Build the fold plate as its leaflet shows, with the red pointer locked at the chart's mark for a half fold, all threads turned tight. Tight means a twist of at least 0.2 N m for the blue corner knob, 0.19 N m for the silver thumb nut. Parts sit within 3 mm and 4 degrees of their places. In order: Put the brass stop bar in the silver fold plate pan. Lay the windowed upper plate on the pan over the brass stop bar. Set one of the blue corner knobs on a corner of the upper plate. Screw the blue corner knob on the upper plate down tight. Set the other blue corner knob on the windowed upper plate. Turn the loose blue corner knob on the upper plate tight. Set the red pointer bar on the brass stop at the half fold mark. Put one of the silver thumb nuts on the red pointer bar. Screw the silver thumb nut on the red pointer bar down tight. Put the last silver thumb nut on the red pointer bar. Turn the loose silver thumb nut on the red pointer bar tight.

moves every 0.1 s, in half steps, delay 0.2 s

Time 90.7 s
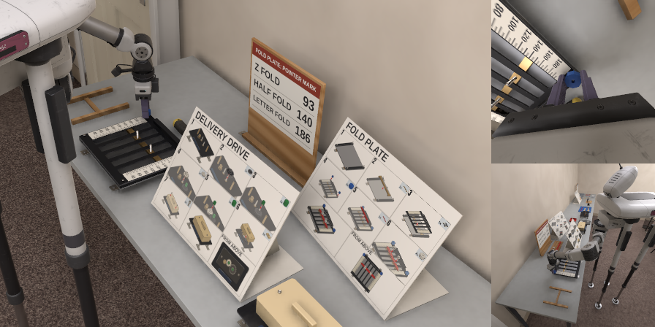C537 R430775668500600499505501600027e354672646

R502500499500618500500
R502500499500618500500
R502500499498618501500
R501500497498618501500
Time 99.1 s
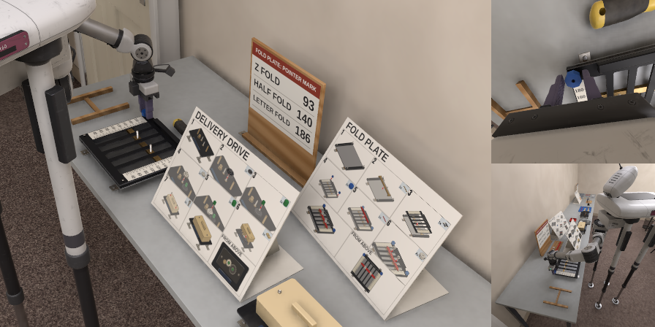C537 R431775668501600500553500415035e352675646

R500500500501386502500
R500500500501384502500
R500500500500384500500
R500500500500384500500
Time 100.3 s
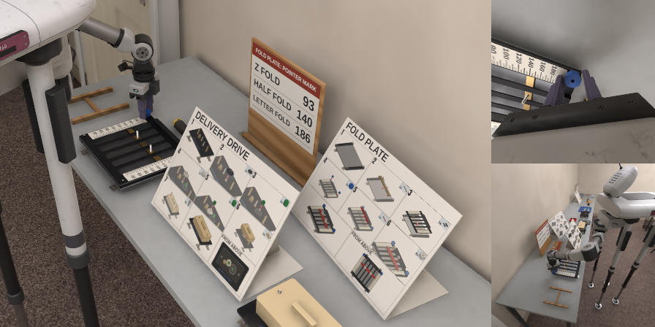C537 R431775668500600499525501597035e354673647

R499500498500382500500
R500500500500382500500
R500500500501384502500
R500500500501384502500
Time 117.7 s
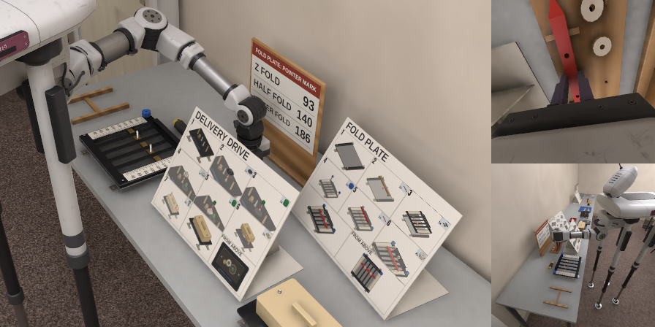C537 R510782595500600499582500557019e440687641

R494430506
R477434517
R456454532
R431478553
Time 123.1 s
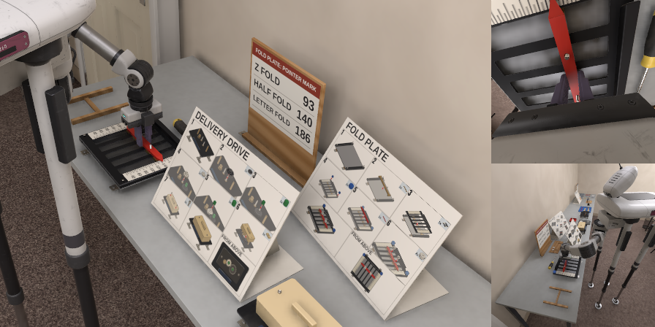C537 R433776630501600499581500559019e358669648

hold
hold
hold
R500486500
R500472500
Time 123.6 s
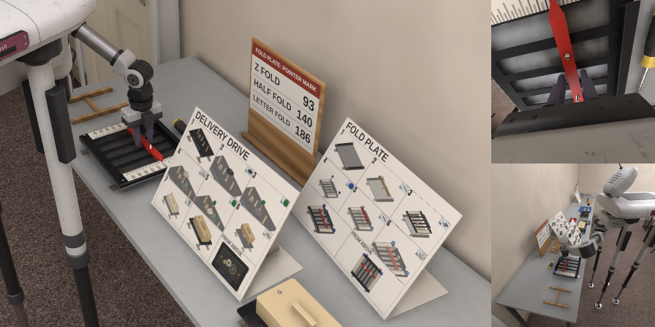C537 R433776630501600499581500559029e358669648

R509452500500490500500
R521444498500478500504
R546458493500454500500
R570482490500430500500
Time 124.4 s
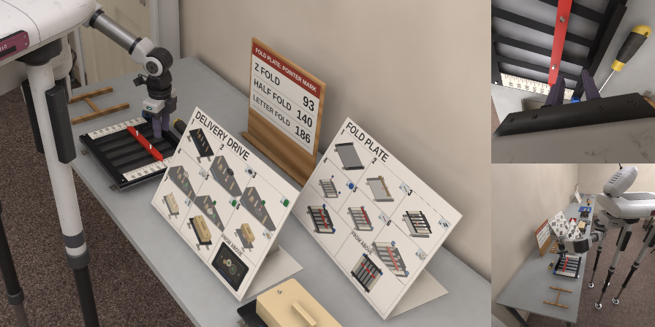C537 R450766628500600500535500594033e369666650

R612510486500384500500
R612510486502384499500
R611510486502384499500
R611510486502386499500
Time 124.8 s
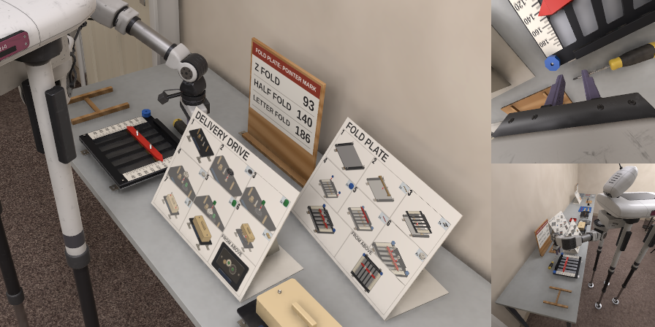C537 R473768624499600499454501589033e393672654

R603508488501394497500
R591508488501404497500
R572506491500424500500
R555504493500444500500
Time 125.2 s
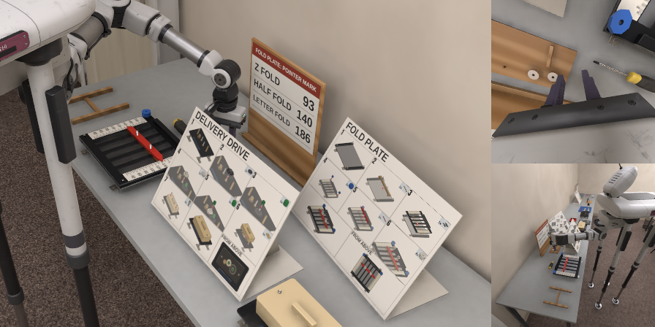C537 R496770621500600499405500530033e415677652

R535502497502464499500
R520502499501478497500
R509500500
hold
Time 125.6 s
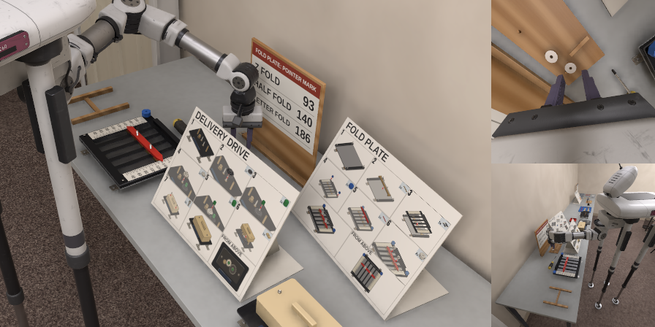C537 R506771620500600500400500493033e426680648

R500500500500500500500
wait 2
R500514500
R502528499500498500500
R502542499
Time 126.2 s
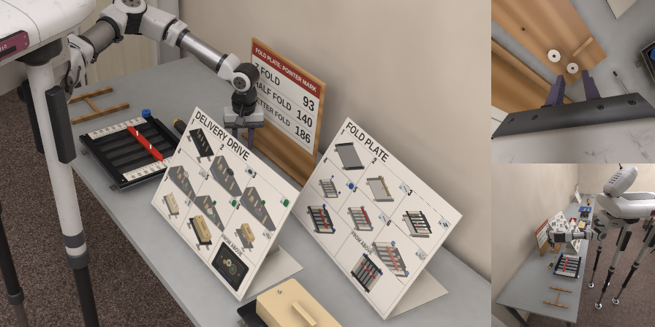C537 R506771620500600499400500491033e426680648

R501544497500498500500
R501538497500498500500
R502526499
hold
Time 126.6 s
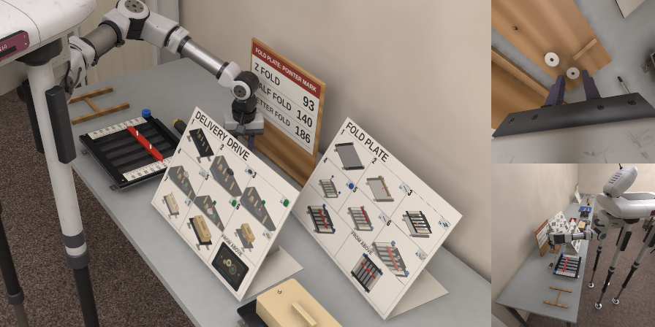C537 R507779620500600499401500490033e428684647

hold
R500500500
R500500500500500500467
hold
hold
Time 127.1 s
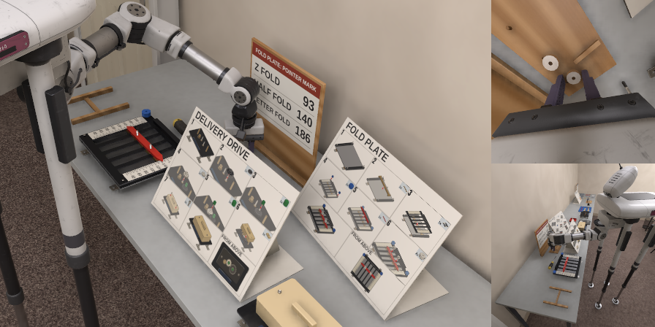C537 R507782620500600499401500489033e429686647

hold
hold
hold
hold
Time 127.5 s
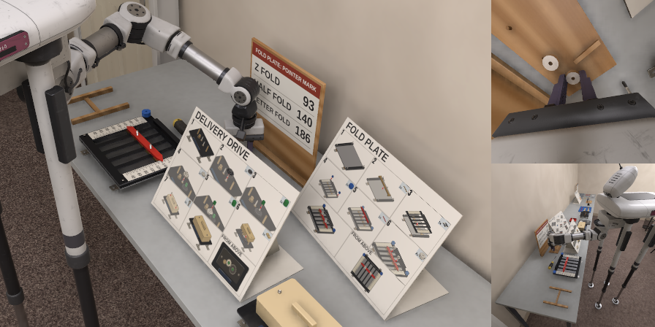C537 R507782620500600499401500489025e429686647

hold
R500488500
R500472500
R500446500
R496426500
R479426500500494500500
R459442499500488500500
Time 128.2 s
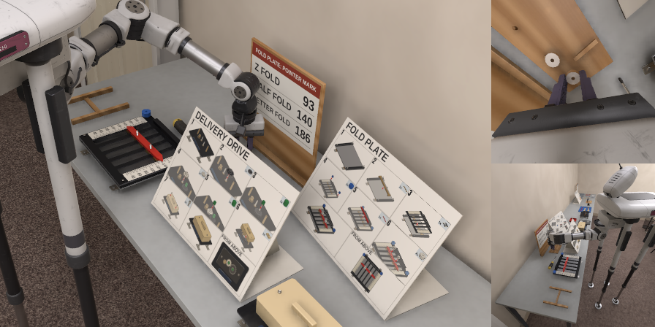C537 R507776620500600499401500489025e427683647

R427468498500480500500
R399490497501472502500
R378502497499466503500
R368504498498464501500
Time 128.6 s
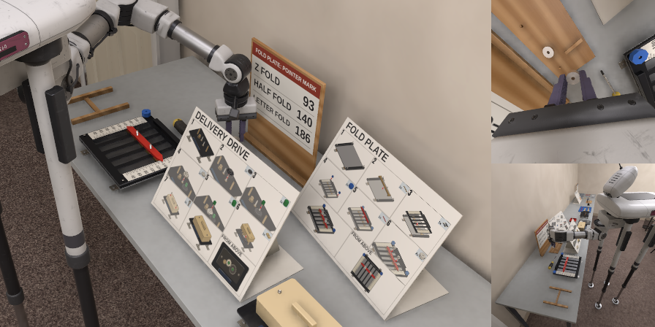C537 R498764620501600500402501481025e418674650

R363504498498462501500
R365504497500462500500
R372504498501464502500
R383504497499468503500e395486486
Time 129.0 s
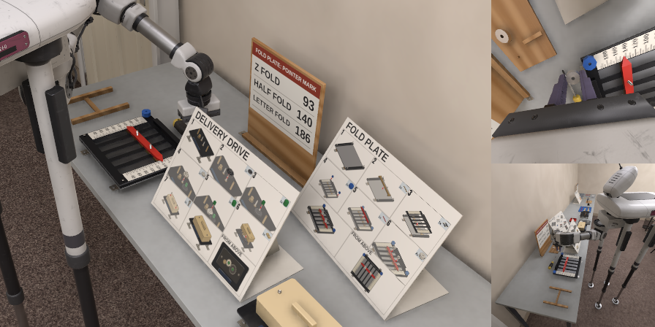C537 R472764619501600500410501456025e396667653

R408504497499476503500e408506488
R434502499498482501500e417522490
R459502499500488500500e446520492
R475502500500492500500
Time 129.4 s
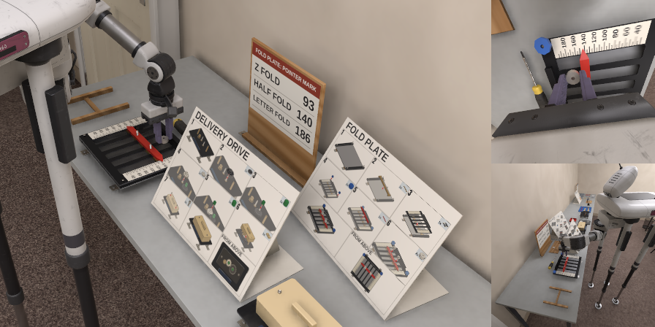C537 R446765619500600499423500436025e370665650

R488500499
R496500500
hold
hold
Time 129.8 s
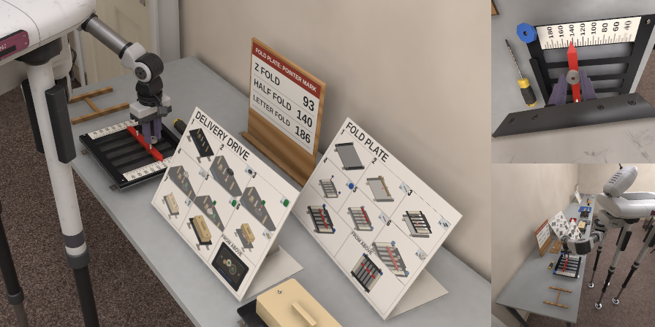C537 R442765619501600499427500432025e366666649

hold
R499502503
R496504505
R494506506
R492506506
R495506507
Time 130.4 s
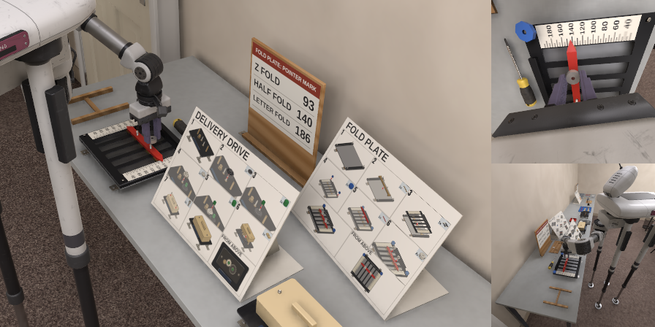C537 R441765619500600499427500432025e365667649

R495508507
R494510506
R495510503
R498510501
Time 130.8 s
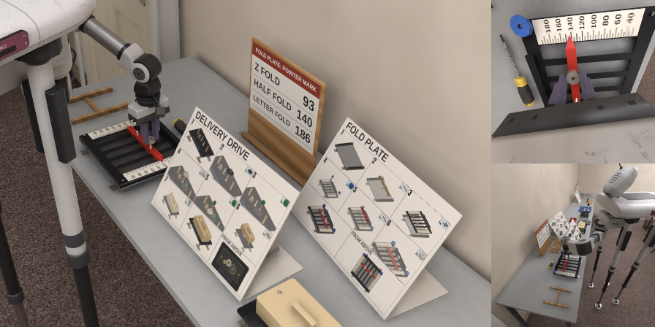C537 R440767621500600499427500432025e363668649

R501510502
R501510502
R500510500
R500510500
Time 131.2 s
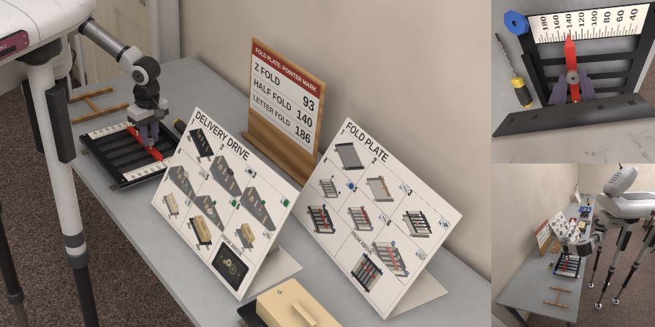C537 R439769621500600499427500432025e363669649

R500508500
hold
R500500500
hold
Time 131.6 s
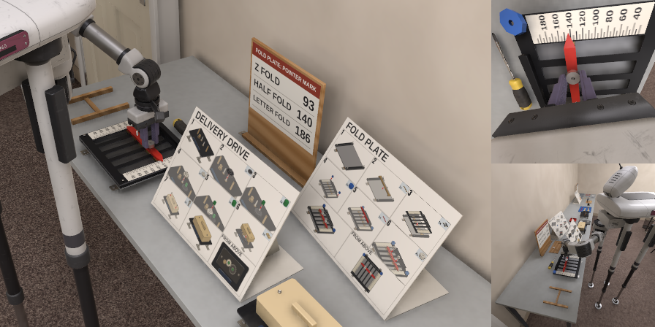C537 R439771621501600499427500432025e364670650

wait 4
R500500500501546502500
R500500500501592502500
R500500500500614500500
R500500500500616500500
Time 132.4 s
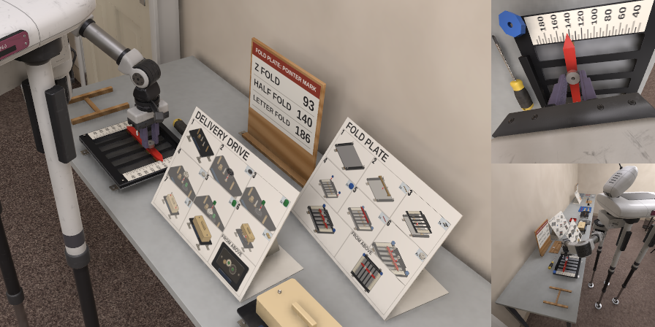C537 R439771621500600499419500441025e364669650

R500500500500616500500
R500500500500614500500e504494498
R500500500500614500500e496508500
R501500502500616500500
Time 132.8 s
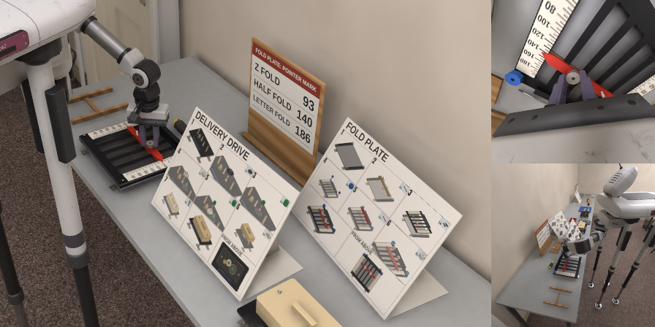C537 R439771621501600500402501520025e367665649

R501500502500616500500
R500500500500616500500e500500500
R500500500500614500500e489514501
R500500500500614500500
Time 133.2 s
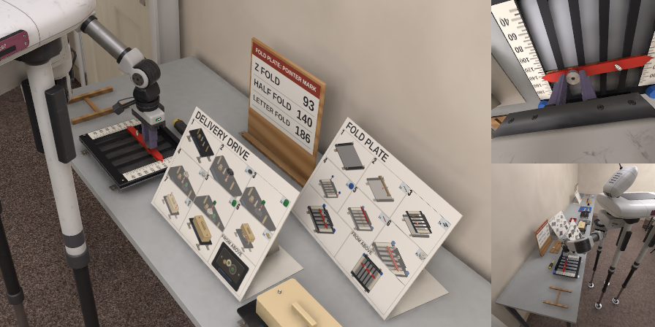C537 R439771621501600499448501586025e367664649

R500500500500616500500
R500500500502616499500e502498499
R500500500500616500500e492512502
R500500500500610500500
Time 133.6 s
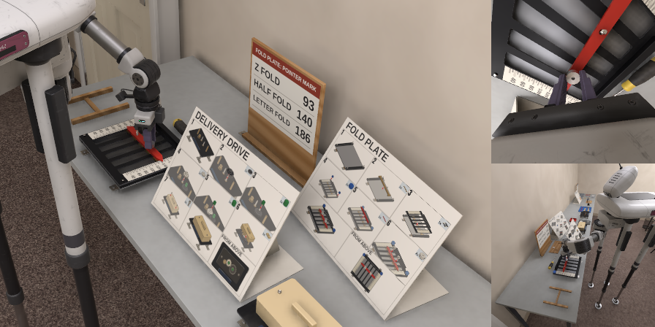C537 R439771621501600499529501596025e367664649

R500500500500584500500
R500500500502556499500
R500500500500542500500
R501500502500538500500
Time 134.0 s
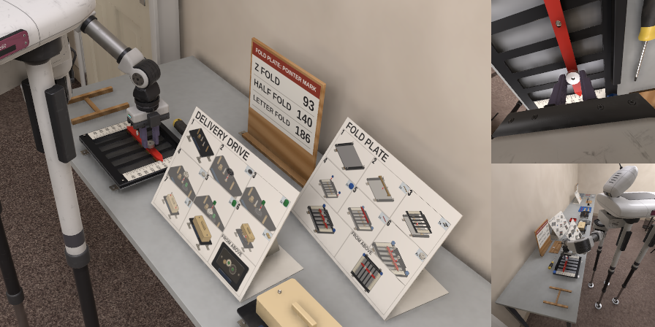C537 R439771621501600499586500551025e367665649

R500500500500538500500
R500500500502544499500e489516501
R500500500500570500500e488524502
R500500500500596500500
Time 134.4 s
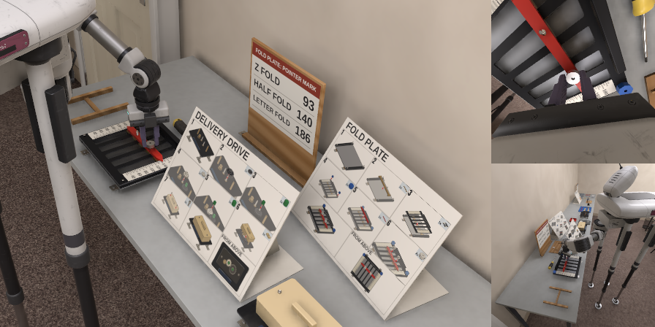C537 R439771621501600499597500524025e368663649

R500500500500610500500
R500500500500614500500e506490499
R500500500500616500500e492514502
R500500500500616500500
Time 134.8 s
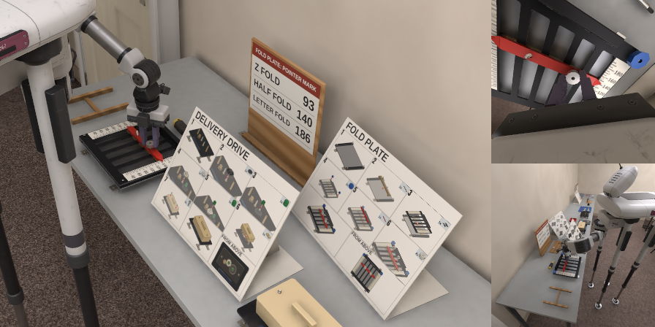C537 R439771621500600499588499453025e367664649

R500500500500616500500
R500500500500610500510
R500500500500580500507
R500500500500548500500
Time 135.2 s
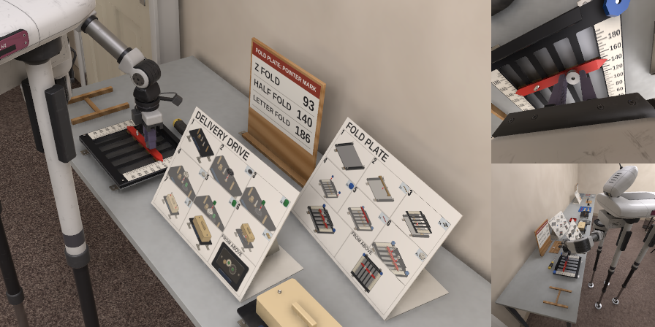C537 R439771621500600499524499403025e368663649

R500500500500522500500
hold
hold
hold
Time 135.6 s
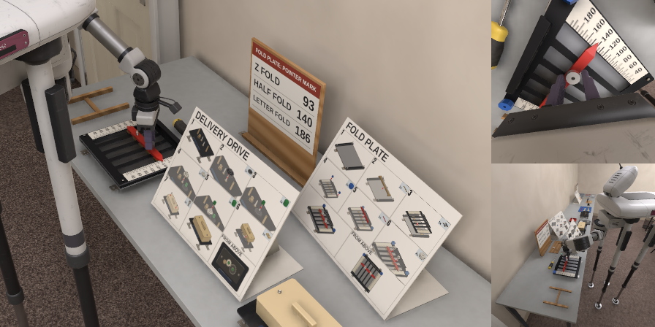C537 R439771621500600499493499400032e369662649

hold
R500502500500450500500e488516502
R500502500500402500500
R500502500500380500500
R500500500500378500500
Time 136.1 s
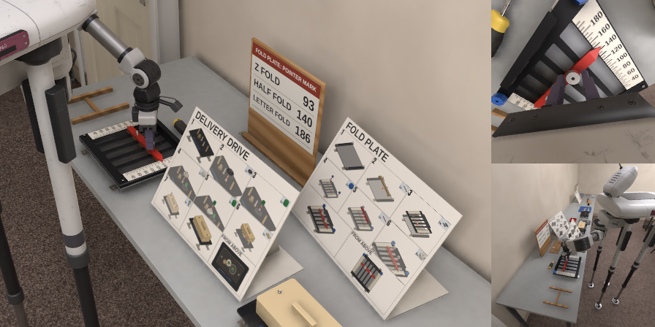C537 R439771621500600499516499401032e368663649

R500502500500378500500
R500502500500378500500
R500502500500378500500e483532502
R500500500500378500500
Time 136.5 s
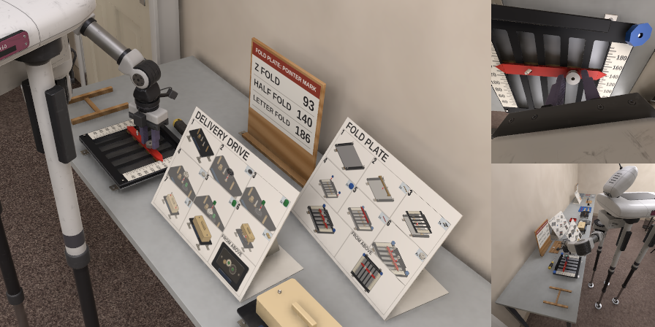C537 R439772621500600499586499449032e365668650

R500502500499378498500
R500502500500378500500
R500502500500378500500
R500502500500380500500e486536499
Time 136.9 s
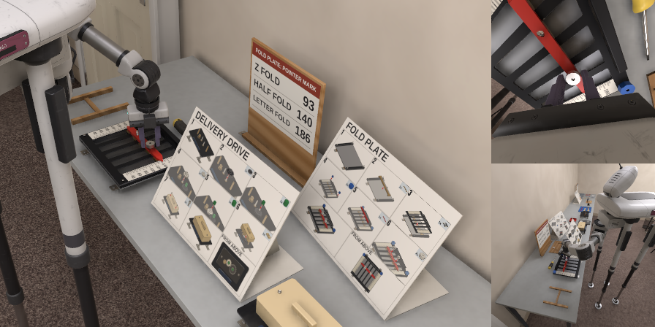C537 R439772621501600499594499535032e362674650

R500500500500380500500
R500500500500378500500
R500502500500378500500
R500502500500378500500e482542496
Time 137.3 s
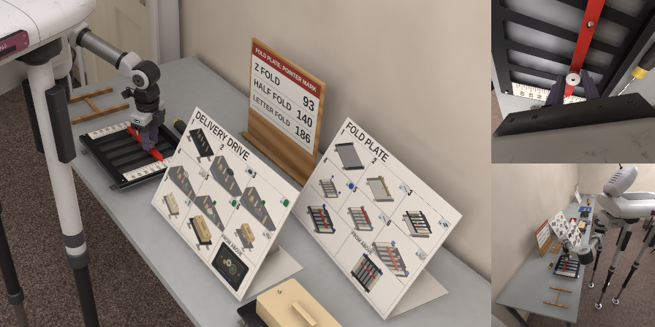C537 R439772621501600499534500594032e359681650

R500502500500378500500
R497502499500378500500
R500502500501378502500
R500502500501378502500e490546494
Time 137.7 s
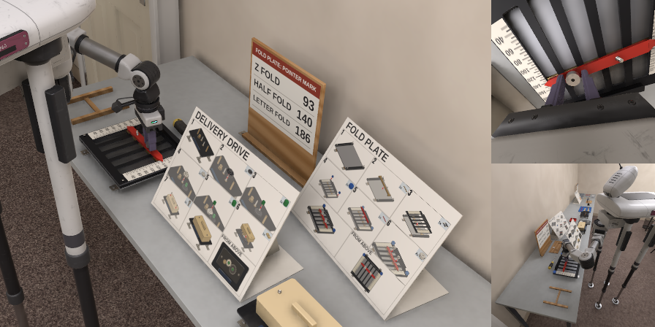C537 R439772621501600499449501586032e356689649

R500502500500378500500
R499502498500378500500
R500500500500380500500
R500502500500386500468
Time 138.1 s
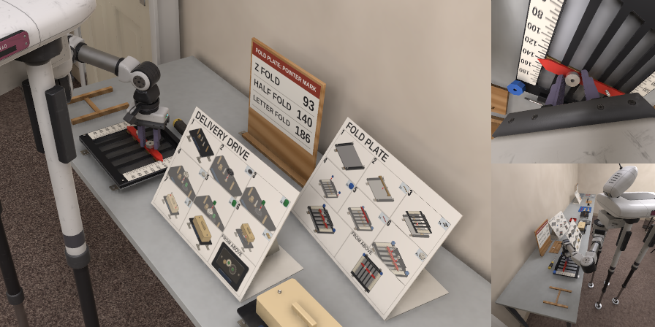C537 R439773621501600499401501515032e353699647

R500502500501416502500
R500500500501450502500e500522496
R500500500500478500500
hold
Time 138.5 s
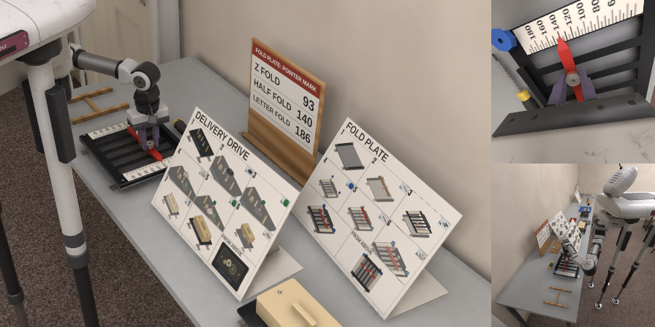C537 R439773621500600500415500448025e352707645

hold
hold
hold
R500500500500548500500
R500500500500596500500
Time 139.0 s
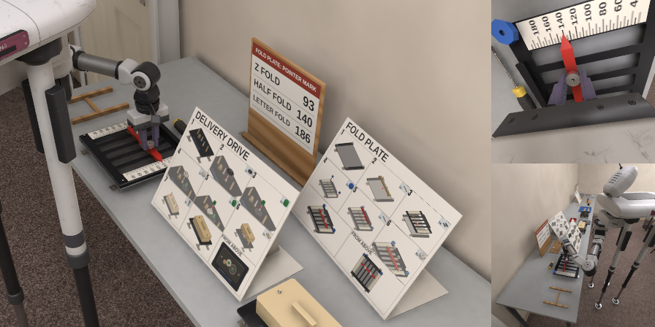C537 R439773621501600500418500443025e352708645

R500500500500618500500
R500500500500620500500
R500500500500620500500e509462509
R500500500500620500500
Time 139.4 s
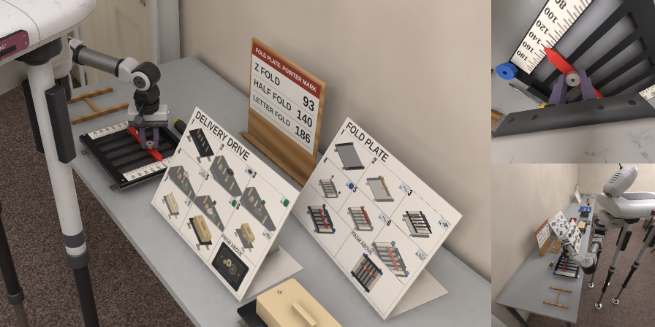C537 R439773621501600500400501504025e353701647

R500500500500618500500
R500500500500618500500
R500500500500620500500
R500500500500620500500
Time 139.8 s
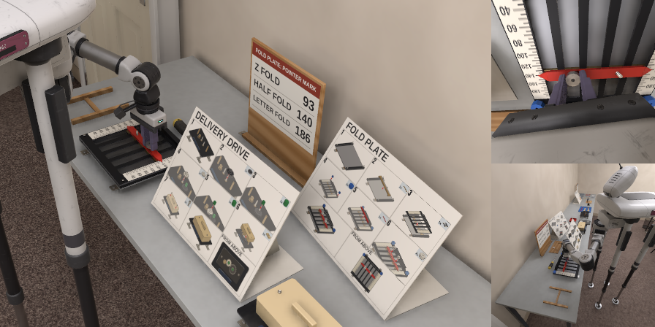C537 R439773621501600500438501578025e355693649

R500500500500618500500
R501500502500618500500
R501500502500620500500
R501500502500620500500
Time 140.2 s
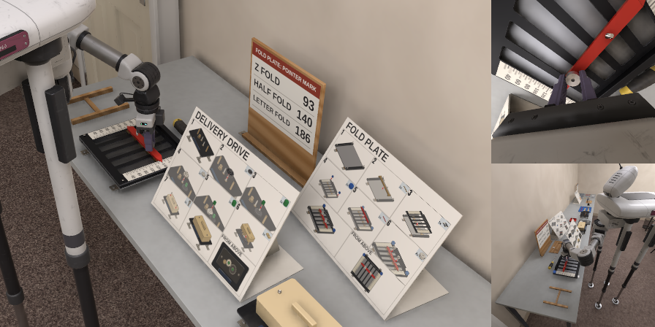C537 R439773621501600500519500598025e358684650

R499500503500620500500e512472501
R499500503500620500500
R500500500500618500500
R501500502500618500500
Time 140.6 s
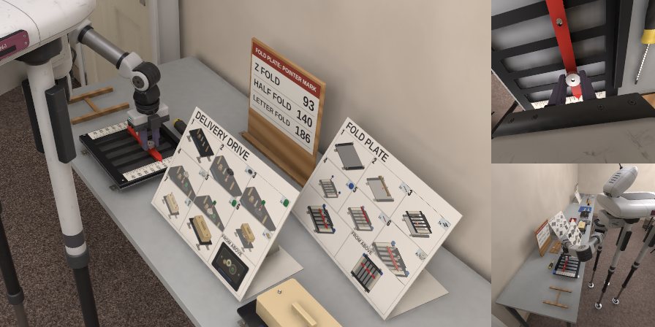C537 R439773621501600499592499539025e362675650

R501500502500620500500
R501500502500620500500
R500500500500618500500
R500500500500618500500
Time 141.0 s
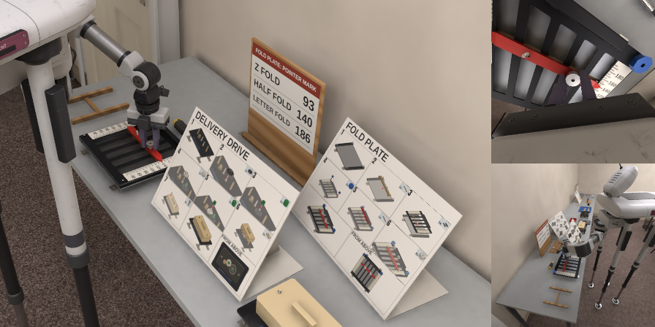C537 R439773621501600499594499466025e365670650

R500500500500620500500
R500500500500614500510
R500500500500584500507
R500500500500548500500
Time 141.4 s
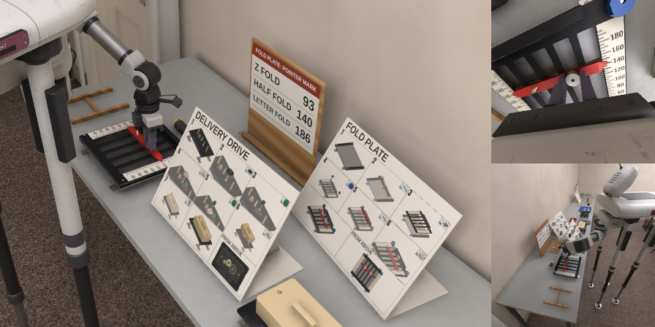C537 R439773621500600499527499404025e370663650

R500500500500520500500
hold
hold
R500498500500500500500
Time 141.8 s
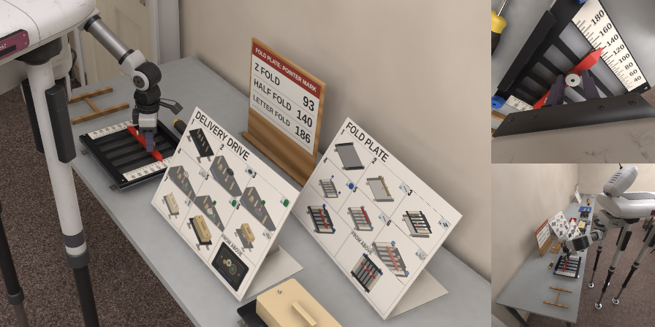C537 R439773621500600499505499400032e370662649

hold
R500500500
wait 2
R500500500500452500500
R500500500500402500500e479524502
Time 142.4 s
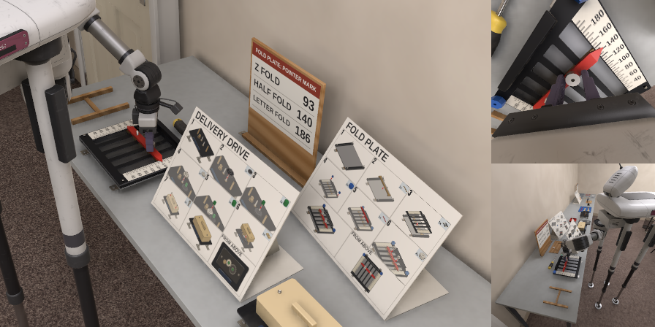C537 R439773621500600499505499400032e370662649

R500500500500380500500
R500500500500378500500
R500500500500378500500
R499500498500378500500
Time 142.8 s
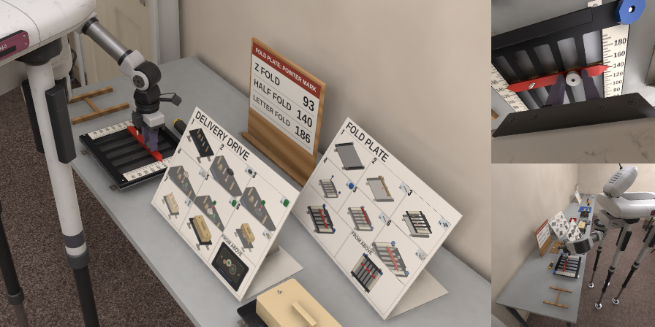C537 R439773621500600499565499424032e368666650

R499500498500378500500e480532501
R500500500500378500500
R500500500500378500500
R500500500500378500500
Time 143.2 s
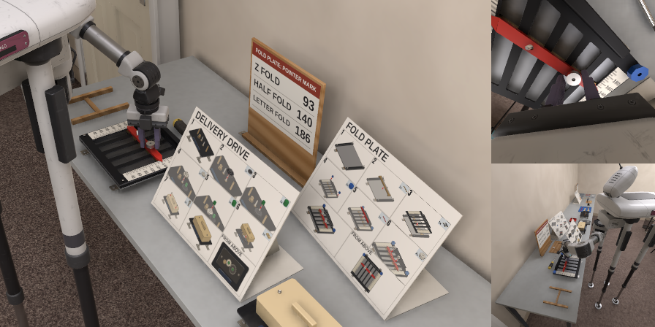C537 R439773621501600499600499502032e364671650

R500500500500378500500
R500500500500380500500e483540498
R500500500500380500500
R500500500500378500500
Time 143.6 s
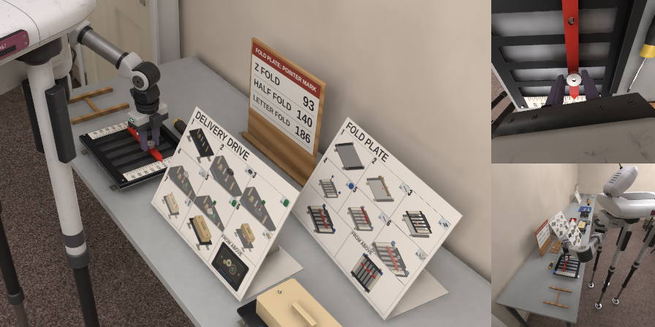C537 R439773621501600499562500579032e361678650

R497500499500378500500
R497500499500378500500
R500500500500378500500e486542494
R500502500500378500500
